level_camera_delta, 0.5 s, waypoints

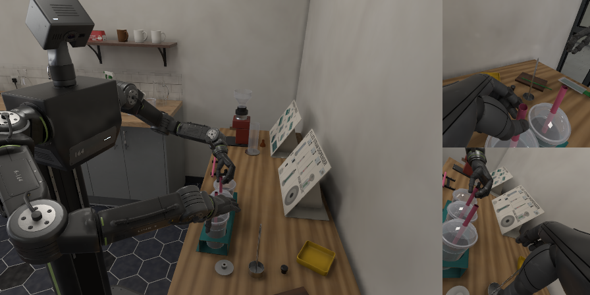R 8 543 648, 11 96 26, 65 -27 71, 81, tips 13 -12 103, 18 87 105, 3 91 105, -11 91 102, -23 88 86. L 14 585 919, -32 67 -67, -90 1 44, 8, tips 12 -29 105, 20 -49 105, 5 -50 105, -8 -34 52, -17 -33 48. Base. Camera 808, 1 43 90, 100 -2 0

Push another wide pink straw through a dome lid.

R500500500t500500499i500503499m500499500r500500500l500501499 L500507500500500500499t500500500i500499500m500500500r500500500l500500501
